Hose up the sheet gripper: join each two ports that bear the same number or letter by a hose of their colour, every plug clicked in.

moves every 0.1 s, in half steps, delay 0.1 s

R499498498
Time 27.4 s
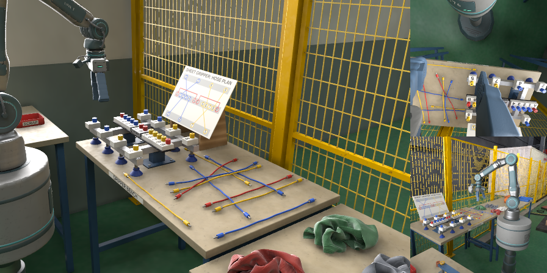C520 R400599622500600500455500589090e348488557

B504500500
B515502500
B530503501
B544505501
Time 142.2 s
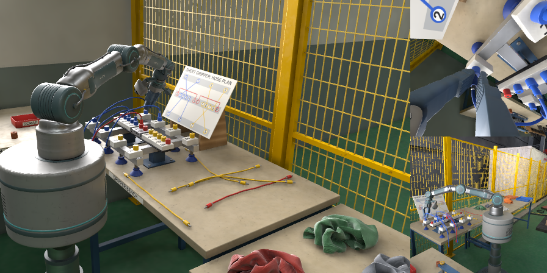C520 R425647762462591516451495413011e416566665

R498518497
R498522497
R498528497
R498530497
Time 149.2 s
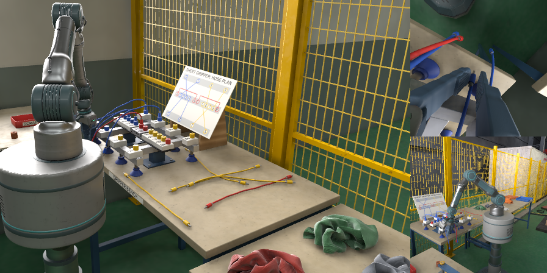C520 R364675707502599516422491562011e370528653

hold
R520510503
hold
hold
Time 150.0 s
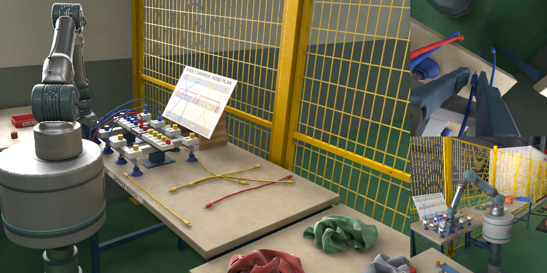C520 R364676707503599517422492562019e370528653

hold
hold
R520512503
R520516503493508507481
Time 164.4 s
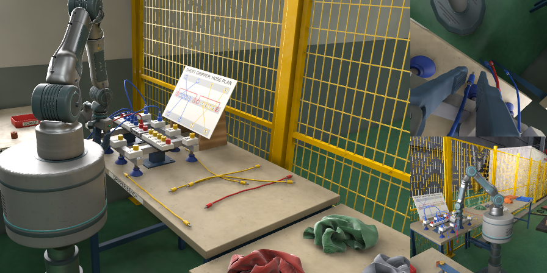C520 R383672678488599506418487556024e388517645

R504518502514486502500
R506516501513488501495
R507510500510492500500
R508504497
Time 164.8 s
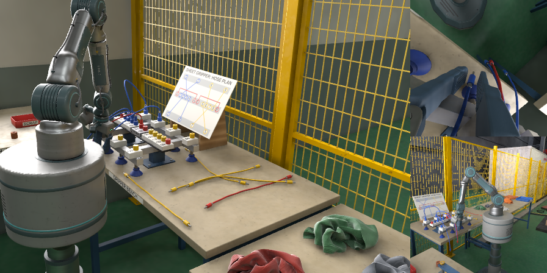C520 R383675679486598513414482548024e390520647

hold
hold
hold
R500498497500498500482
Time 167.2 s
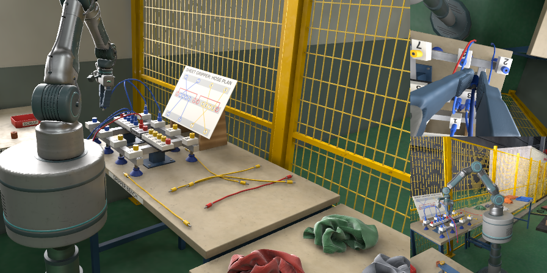C520 R384631705493600498448498586012e384507632

R544500636515556460500
R554516624517550456500
R558536591516534457500
R555546556510518463500
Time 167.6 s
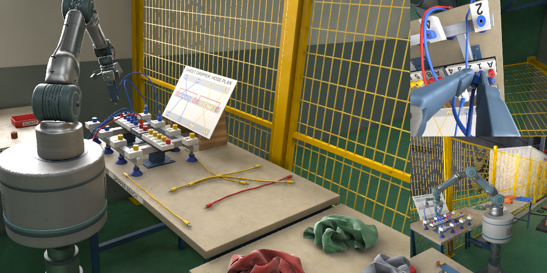C520 R392631733519598503485500599012e381520648

R538546522
R522538504
R508522494
hold
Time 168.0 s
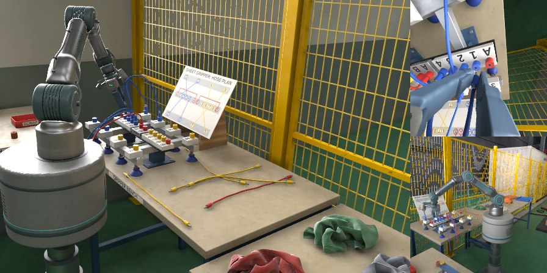C520 R401641741535594505492497600012e380530655

R498498497
hold
hold
R500504497
R502514496
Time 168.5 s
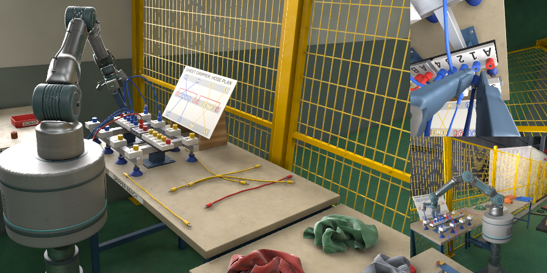C520 R401642741534594506492497600012e380530656

R502520496
R499516496
R499510496
R498506497
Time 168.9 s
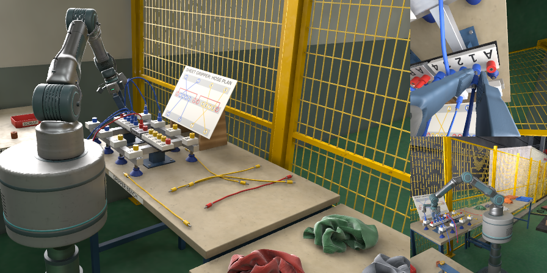C520 R402646740534594506492497600012e380532657

R500508497
R499508498
R499510498
hold
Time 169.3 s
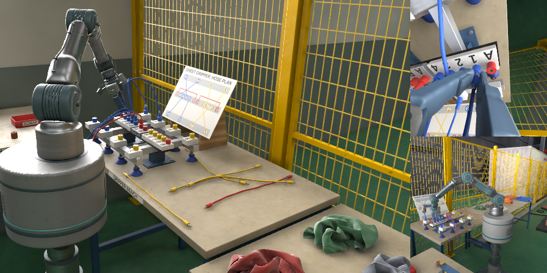C520 R402646740535594506492497600012e380532657

hold
R499514498
R499518498
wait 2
R499510498
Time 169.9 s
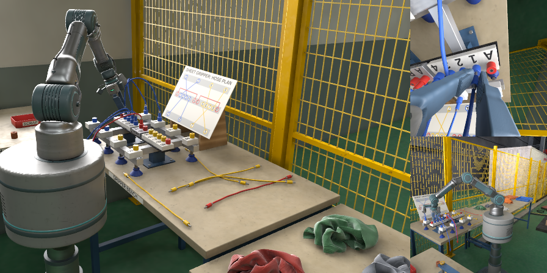C520 R402646740535593505492497600011e380533658

R500502497
hold
hold
R499498498
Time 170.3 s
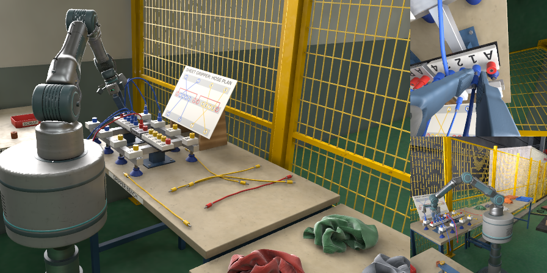C520 R402646740534594505492497600012e380533658

R499494498
R502494499
R505494496
R504496495
R500500497
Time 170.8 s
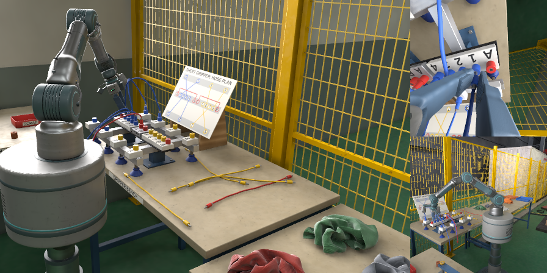C520 R402646741534594506492497600012e380532657

R499504498
R499508498
R498510497
R498512497
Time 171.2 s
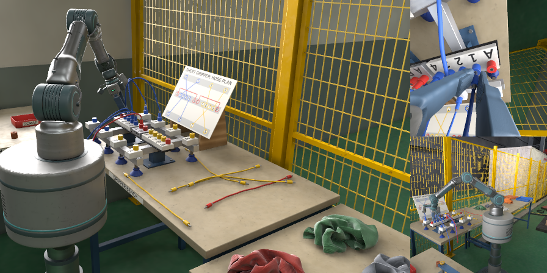C520 R402646741534594506492497600012e380533658

R499512498
hold
hold
hold
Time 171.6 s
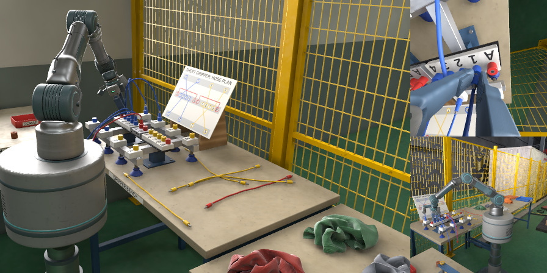C520 R402648740535594505492497600012e380533658

R499506498
R499514498
R499520498
R499524498
hold
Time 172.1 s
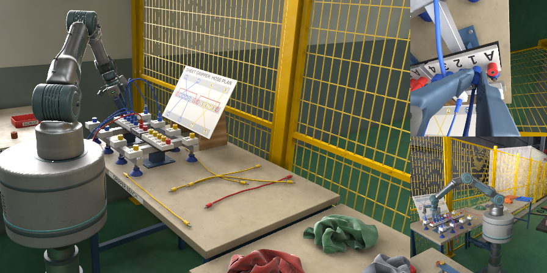C520 R402649740535594506492497600011e380534658

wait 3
R499514498
R499508498
R499502498
R499496498
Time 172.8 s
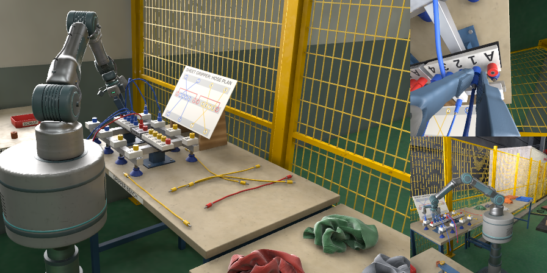C520 R402649740535594505492497600012e380534659

hold
hold
R499496498503500500510
R499496498502500499506
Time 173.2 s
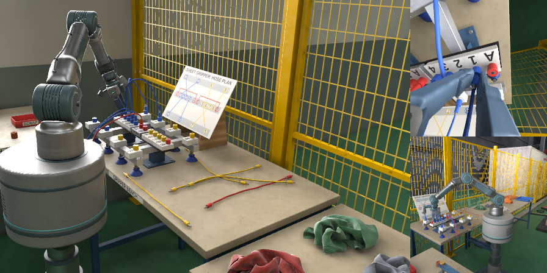C520 R402649740535594505492498600012e380534658

hold
hold
R499492496
R505472496
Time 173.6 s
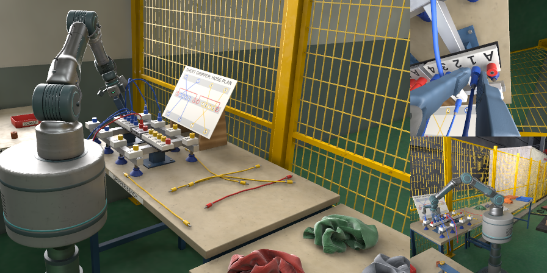C520 R402649741535594505492497600018e380534658

R509452499
R509458496
R504480492
R500498490
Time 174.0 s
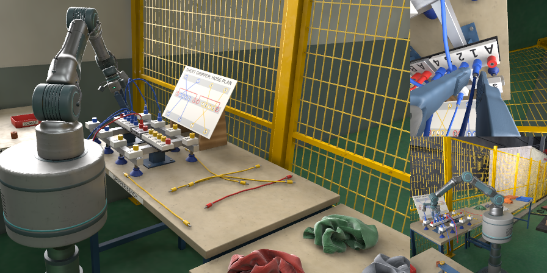C520 R404642741535594506492497600018e381530656

hold
hold
R499498496501500502482
hold
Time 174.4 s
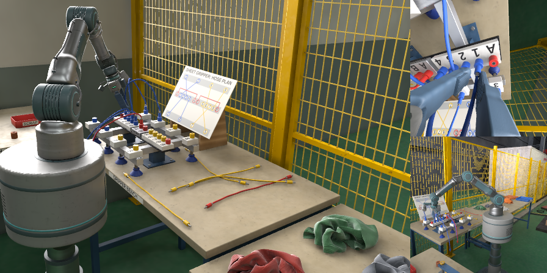C520 R404642740535594506492497600018e381530656

hold
hold
hold
hold
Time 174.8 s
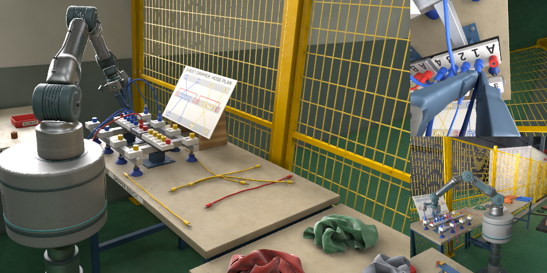C520 R404642740534594506492496600004e381529655

hold
R500502497
R500508497
R500514497
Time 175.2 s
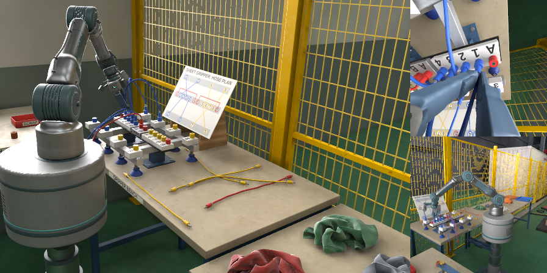C520 R404642740534594506492496600004e381529655

R499518496
R501522494
R501520494
R501520494497500500500
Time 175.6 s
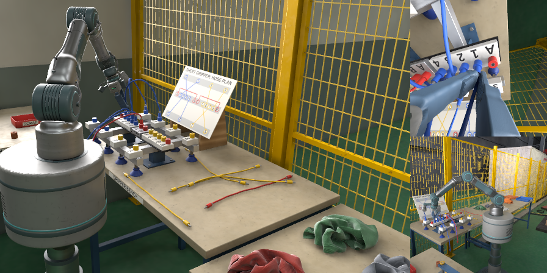C520 R404643740534594507492496600004e381530656

hold
hold
R503510493
R503500493497500500516
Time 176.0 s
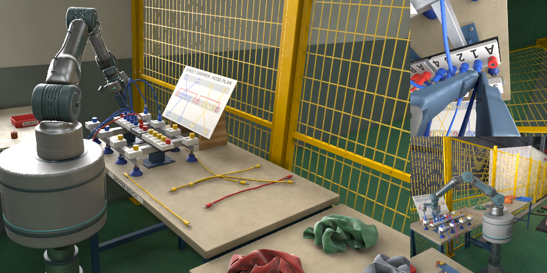C520 R404643740534594507492496600004e381531656

R503498493
hold
hold
R499500496500500500503
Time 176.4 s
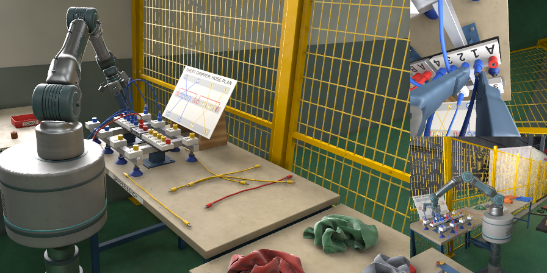C520 R404643740534594506492497600019e381531656

R500498500
R495494504500502500503
R478484504
R454472494502500499500
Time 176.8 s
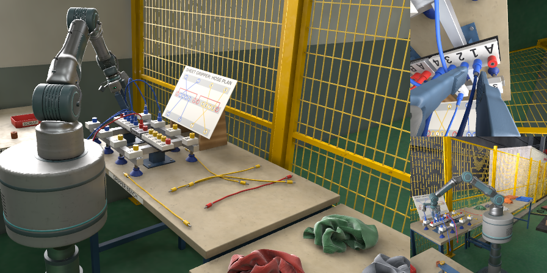C520 R404643741534594505492497600024e381531656

R428460475501498494500
R412456453500496490500
R408456433501494487500
R412462418501490484500
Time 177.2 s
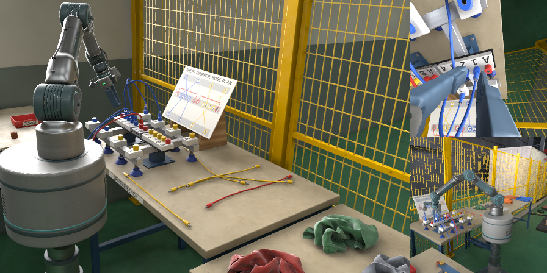C520 R391637737537593506491497600024e374525652

R421470404500488480500
R427478395500488476500
R432482391500486476500
R435484392500484476500
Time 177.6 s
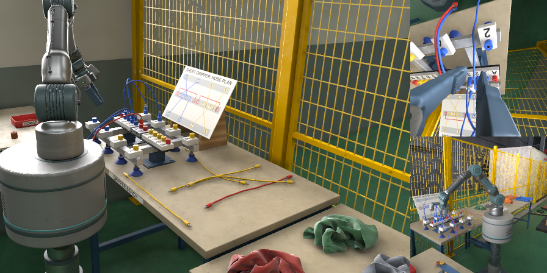C520 R377631721547588510484497599024e363514640

R438486390501482474500
R441486390502480476500
R446488401503482480500
R456490418504484485500
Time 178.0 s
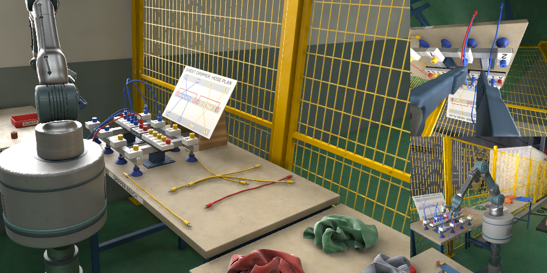C520 R363628697561577520470499595024e353507627

R473494453503490490500
hold
hold
hold
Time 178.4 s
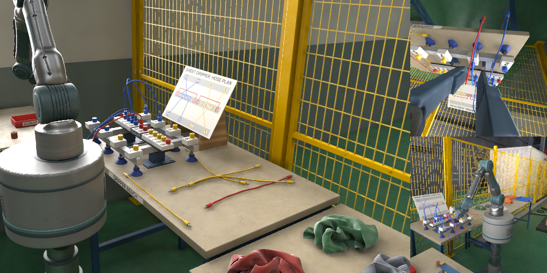C520 R357627686564572527462499592024e348505621

hold
hold
R500498497
R500504497
R500514497e498518504
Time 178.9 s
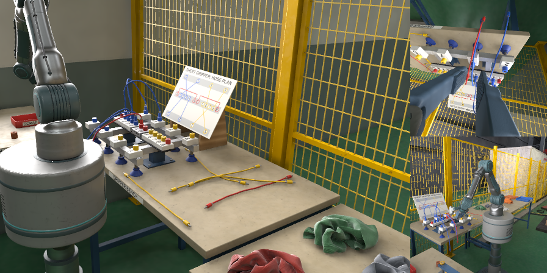C520 R357627686564572527462499593024e348505621

R500526497e500532503
R500536497e500544500
R500542497e498548504
R500552497e494552509
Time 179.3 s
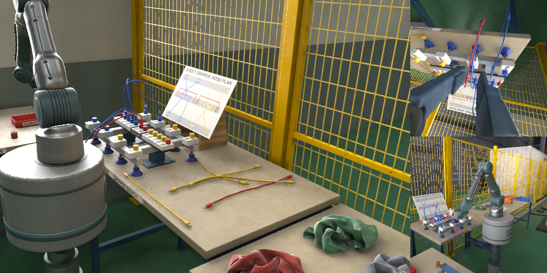C520 R357631686564572526462500593024e348510621

R500552497e494552509
R500548497e496550505
R500542497500500500500e500548503
R502542499e500548503
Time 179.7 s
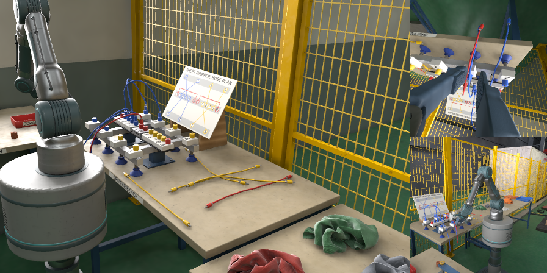C520 R357643686564572526463500593024e347520622

R502542499e500548503
R502544499e498548504
R500542497e500546503
R500542497e498546504
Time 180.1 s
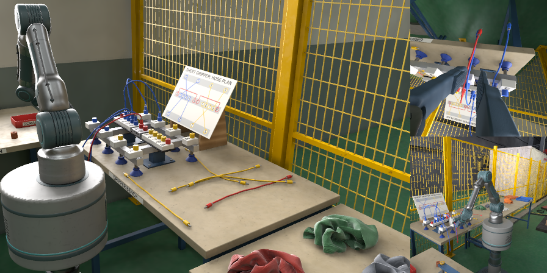C520 R357652686564572526463500593024e347529622

R500540497e498544501
R499538498e498544501
R499538498e498544501
R500540497e500544503
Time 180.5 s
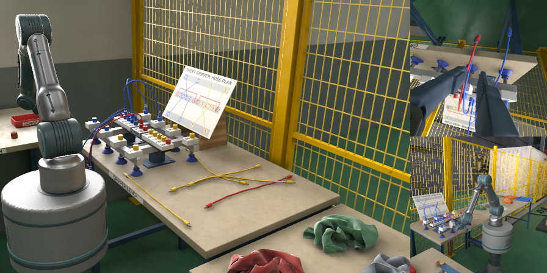C520 R357661686564572526463500593024e347538622

R502540499e500544503
R502538499e500544503
R500538500e500544503
R500540497e498544501
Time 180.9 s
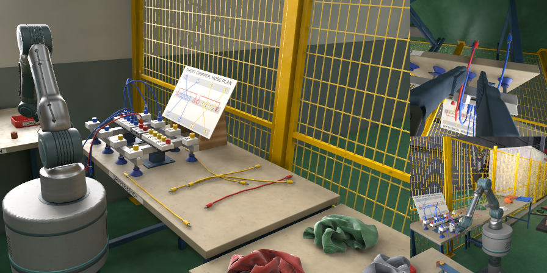C520 R357669686564572526463500593024e347546622

R500540497e498546501
R500538497e502544499
R500530497e504542495
R500520497e502530496
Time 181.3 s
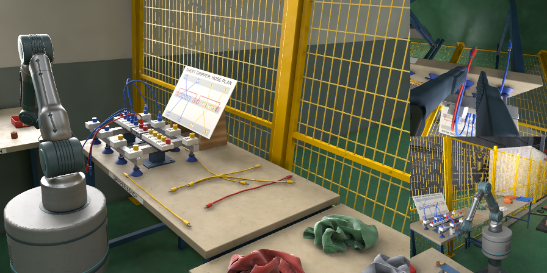C520 R357677686564572526463500593024e347555622

hold
hold
hold
hold
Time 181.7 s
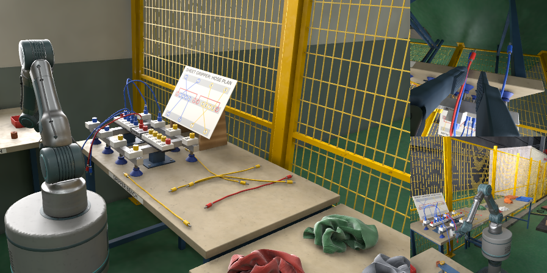C520 R357680686564572526463500593024e348558621

hold
R502508489486492515500
R502518479472482530500
R505524469467474546500
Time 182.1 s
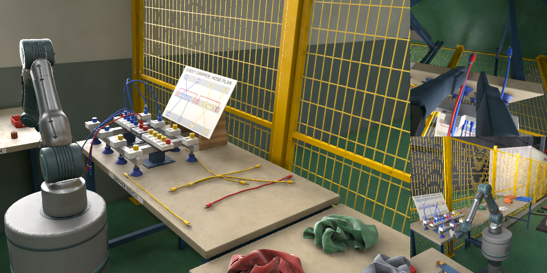C520 R357681685562574525461502592024e349557620

R504528468469472557500
R507534475480476561500
R513540488490482559500
R526548506500490542500
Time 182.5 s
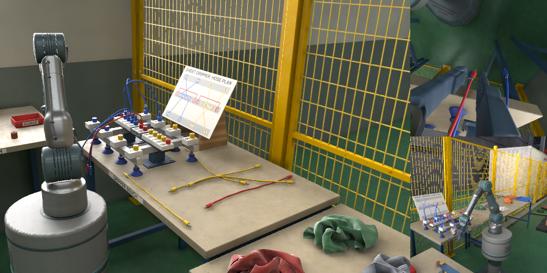C520 R358688679523596516443500582024e362551615

R535552522504498522500
R531548522
R522534516
R510516507
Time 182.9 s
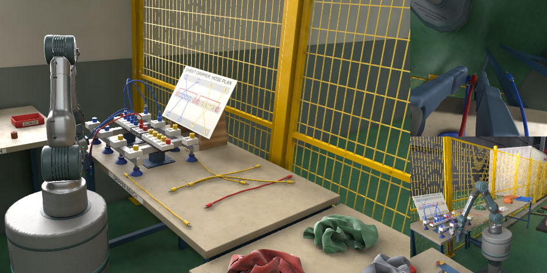C520 R364698683509598517442491581024e369553622

hold
hold
hold
R500500497503500500495
